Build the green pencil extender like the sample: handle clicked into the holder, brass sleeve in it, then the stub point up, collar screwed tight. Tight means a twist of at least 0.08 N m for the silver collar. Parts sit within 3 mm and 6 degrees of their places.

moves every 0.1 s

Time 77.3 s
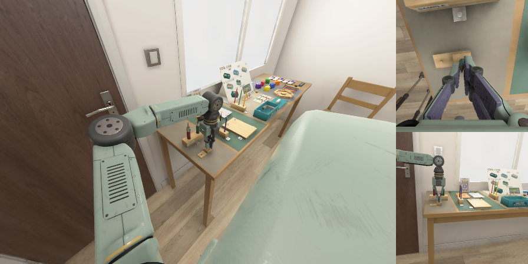C540 R512630375500600500580500560006e443565316

hold
hold
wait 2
R500489500
R499477502
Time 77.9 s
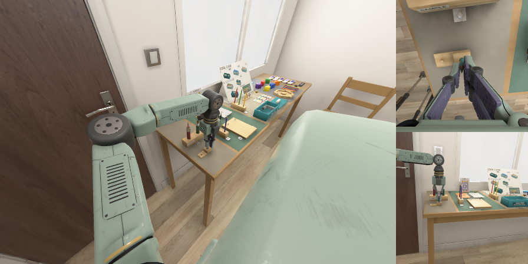C540 R512627375500600501580500560006e444564316

R495469511
R490466522
R488466528
R486466531
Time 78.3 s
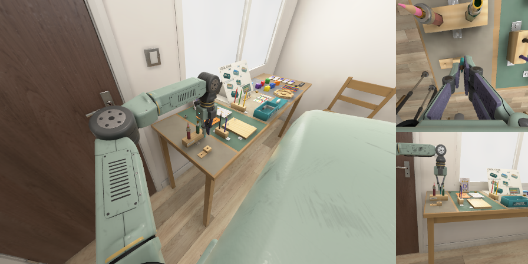C540 R508612385500600500580500560006e448559317

R486468531500500500500
R485469533
R485473534
R485477532
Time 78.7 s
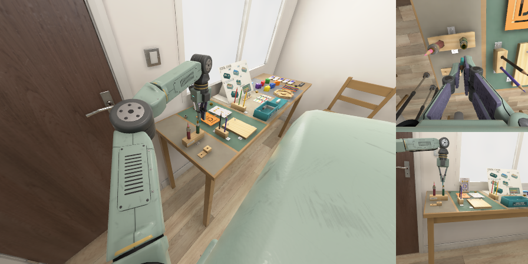C540 R501599399501600499580500560006e459556320

R491490520
R497503507
R499506501
R499503500
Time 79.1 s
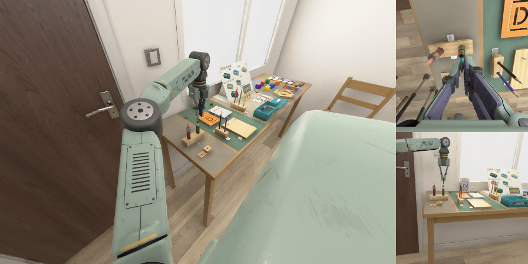C540 R500599402500600500580500560006e463556322

hold
hold
R499503500
R499506501
R499508501
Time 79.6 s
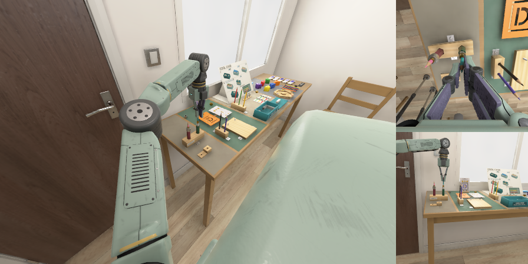C540 R499601403500600500580500560006e463557322

R500508500
R500505500
R500502500
hold
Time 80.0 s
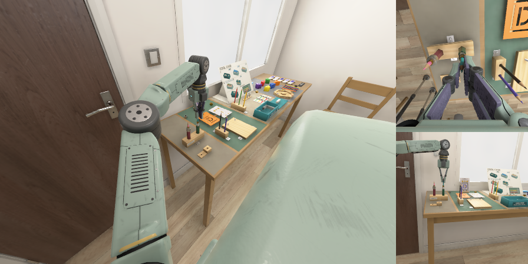C540 R499603402500600500580500560006e462558322

hold
R500505500
R500509500
R500512500
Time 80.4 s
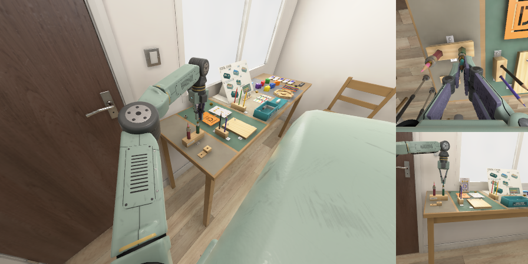C540 R499605403500600500580500560006e461559322

R500512500
R500510500
R500506500500500500515
R500503500
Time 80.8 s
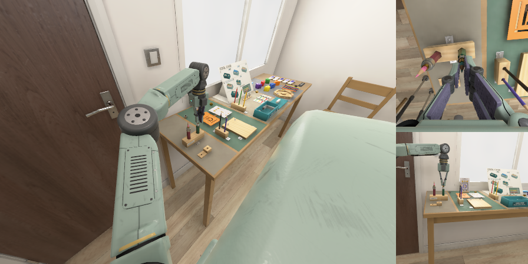C540 R499609402500600500580500560010e460561322

hold
hold
hold
hold
R500495500
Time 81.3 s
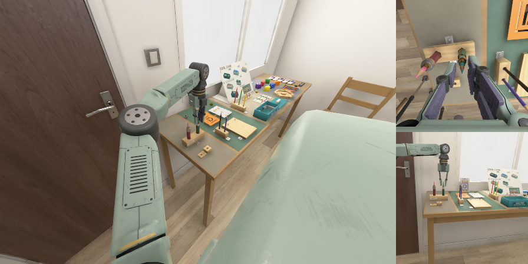C540 R499609402500600500580500560021e460561322

R500489500
R500482500
R500477500
R500475500
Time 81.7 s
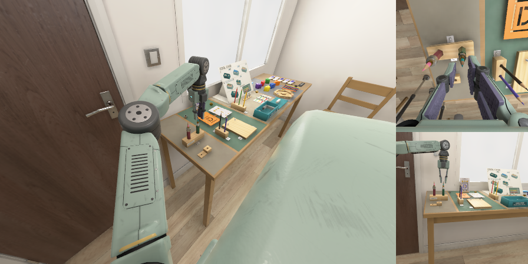C540 R499602402500600500580500560021e462558322

R501476500
R500483500
R500490500
R500496500
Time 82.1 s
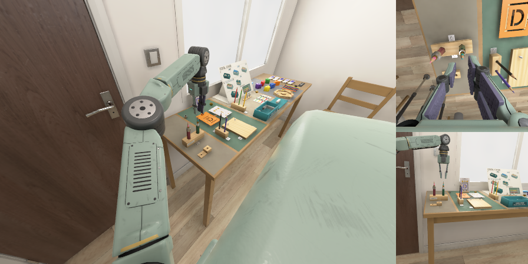C540 R499595403500600500580500560021e465555322

hold
hold
hold
B503501499
B511502495
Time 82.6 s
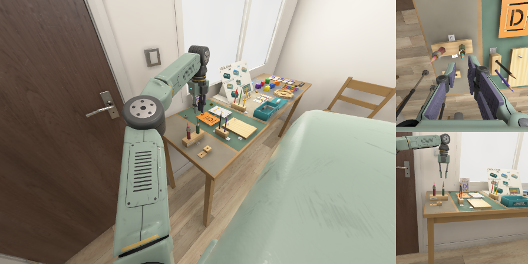C540 R499594403500600500580500560021e465555322

B522504489
B533507483
B543509478
B552510473
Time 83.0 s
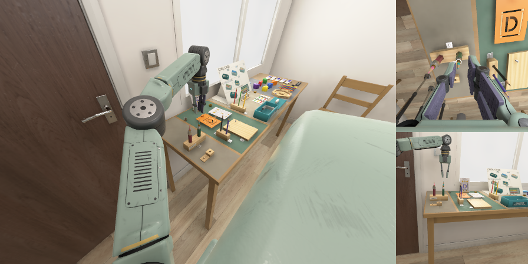C540 R499594403500600500580500560021e465555322

B558510470
B563511468
B563512468
B563512468
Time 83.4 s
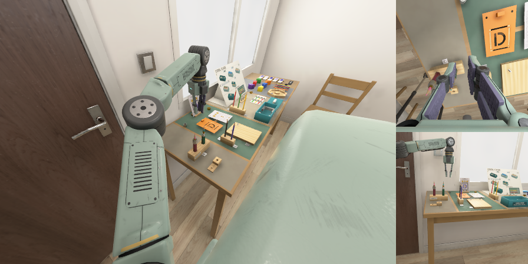C540 R499594402500600500580500560021e466554322

B561511469
B556510471
B550509474
B542508478
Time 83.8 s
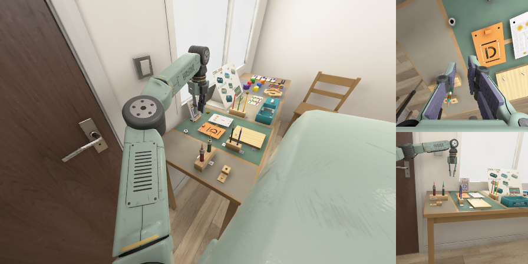C540 R499594402500600500580500560021e466554322

B532506483
B521504489
B509502495
hold
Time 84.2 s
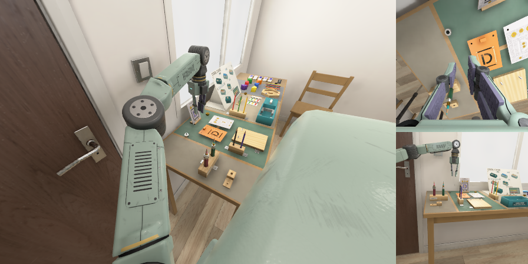C540 R499594402500600500580500560021e466554321

hold
hold
hold
hold
hold
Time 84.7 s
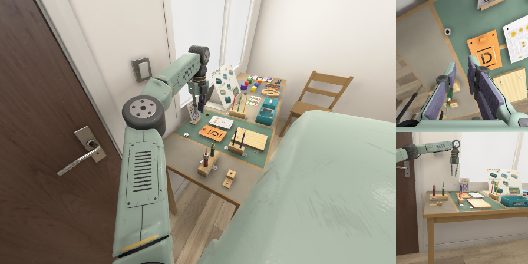C540 R499594403500600500580500560021e466554322

R494509501500494500500
R486521503500487500517
R479534504500480500500
R477541505500477500500
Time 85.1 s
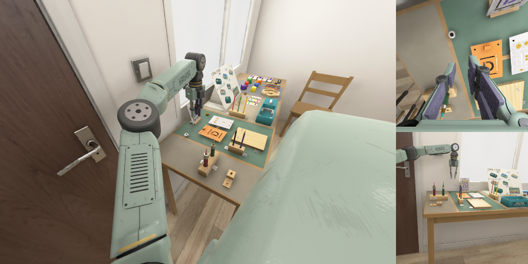C540 R494602404500600500568500573025e461558321

R476545505500476500500
R477545504500477500500
R477547504500478500500
R481543504501482499500
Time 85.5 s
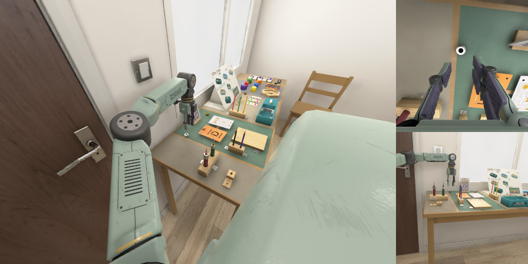C540 R484622405500600499539501592038e453566321

R489532502501489500500
R496517500500496500500
R500506500
hold
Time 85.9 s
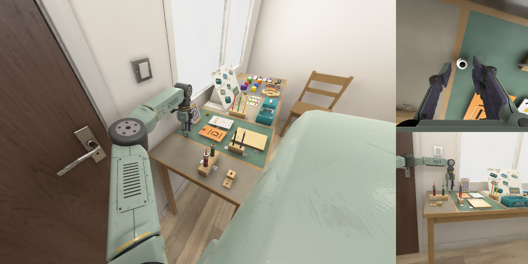C540 R481632406500600500529500596038e450571321

hold
hold
hold
R501505500
R501511500
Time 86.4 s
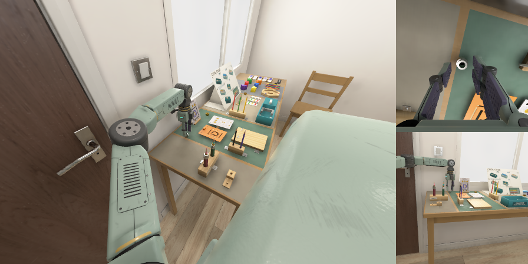C540 R481633406500600500529500596038e450571321

R500514500
R500513500
R500510500
R500507500
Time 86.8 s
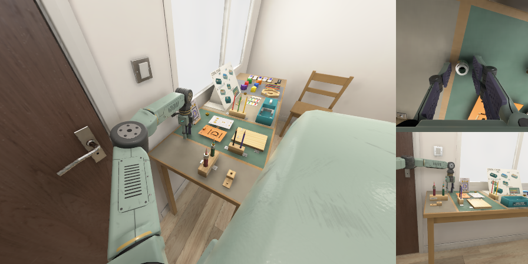C540 R481638406500600500529500596038e450574321

R500504500
hold
hold
R500500500500500500461
hold
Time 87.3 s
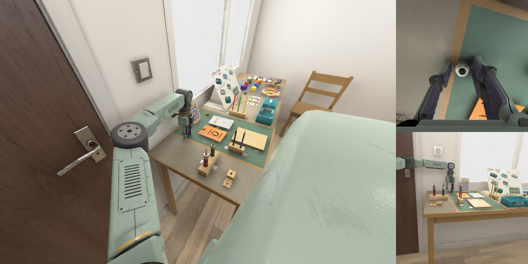C540 R481639406500600500529500596038e450574321

hold
hold
hold
hold
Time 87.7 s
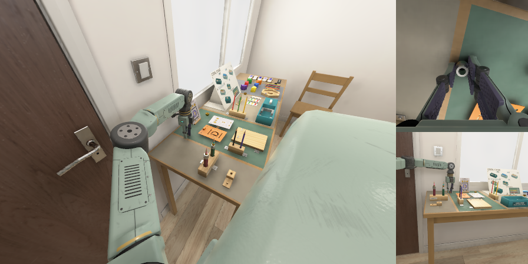C540 R481639406500600500529500596021e450574321

hold
hold
hold
hold
R503490496500499500500
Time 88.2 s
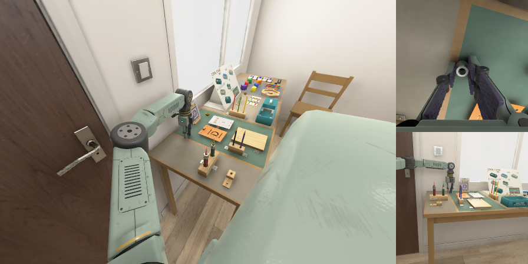C540 R481639406500600500529500596021e450574321

R507479490500497500500
R514472481500495500500
R521470472500493500500
R525470468500491500500
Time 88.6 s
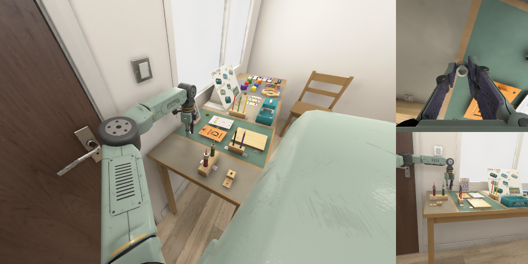C540 R487628398500600501523500597021e445567318

R525470467499491500500
R525471467499491499500
R526471466499491499500
R525471466499491500500
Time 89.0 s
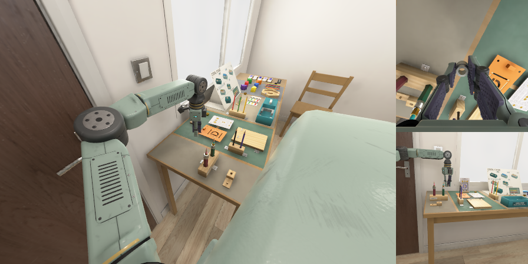C540 R498615384500600501509499600021e442556313

R526472467499491500500e499487494
R526472466499490500500e499493496
R525473467499490499500e501490496
R527474466499490499500e504484494
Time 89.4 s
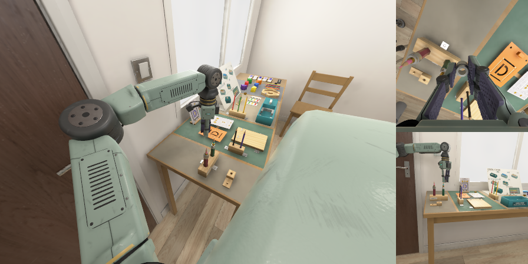C540 R509603369500600501494499600021e441551310

R526478467499491500500e506483495
R517491479499495500500
R505503494
R500507500
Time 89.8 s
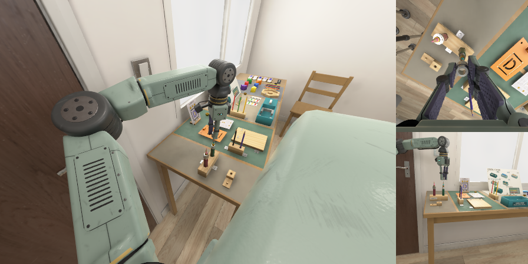C540 R516598360500600500486500599021e443547309

hold
hold
hold
R501506501
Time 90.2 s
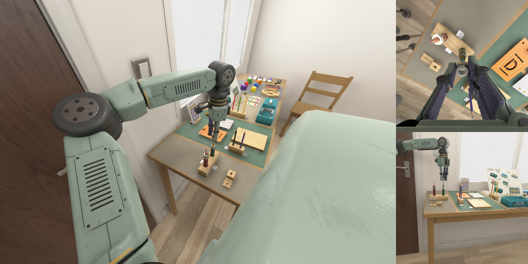C540 R516599360500600500486500599021e443547309

R501512501
R501520501
R500523500
R500520500
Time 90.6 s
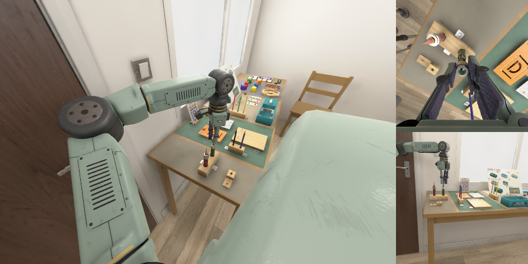C540 R516607360500600500486500599021e442550310

R500515500
R500511500
R500510500
R500509500
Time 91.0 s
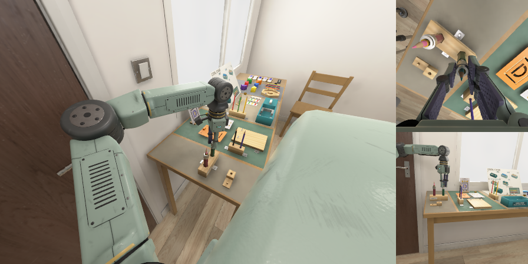C540 R516612360500600500486500599021e441552311

R500508500
R500506500
hold
hold
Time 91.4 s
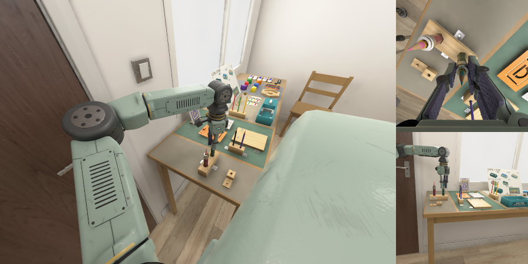C540 R516614360500600500486500599021e441553311

R500502501500522500500
R500502501500545500500
R500502501500554500500
R501502501500556500500e498517505
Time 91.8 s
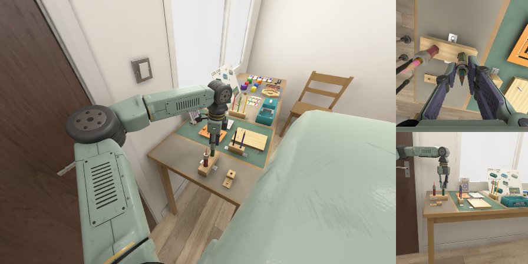C540 R516614360500600500537500593021e440557312

R501502501500556500500
R501501501500555500500
R501501501500555500500
R501501501500556500500
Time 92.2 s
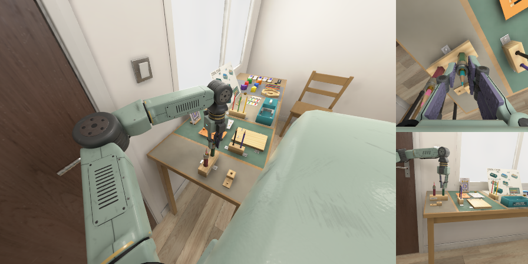C540 R516614360500600500594500535021e440562314

R501501501500554500500
R501501501500556500500e500514504
R501501501500555500500
R501501501500555500500
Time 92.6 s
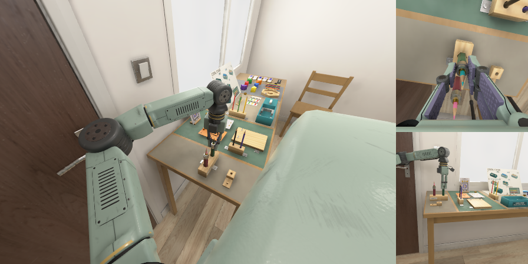C540 R516614360500600500590500456021e440567315

R501501501500555500500
R501501501500556500500e500496499
R501501500500555500500
R501501500500555500500
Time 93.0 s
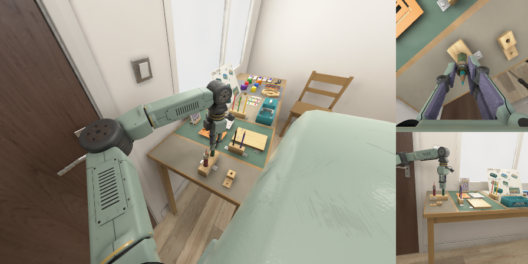C540 R516614361500600500529500404021e440568315

R501501500500554500500
R501501500500555500500e502495500
R501501500500556500500
R501501500500555500500
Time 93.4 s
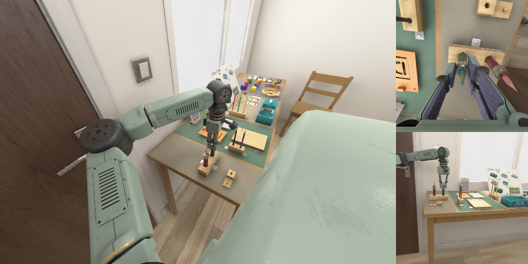C540 R516614361500600500451500413021e440568315

R501501500500555500500
R501501500500554501500e501496500
R501501500500555501500e500491498
R501501500500556500500
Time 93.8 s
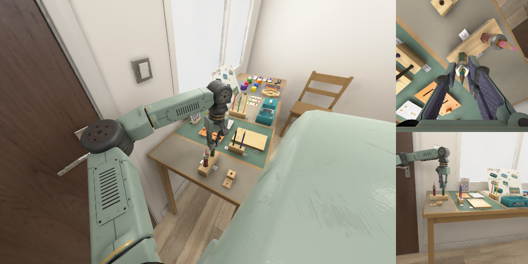C540 R516614361500600500403500477021e440568315

R501501500500555500500
R501501500500554500500
R500501500500554500500
R500501500500551501510
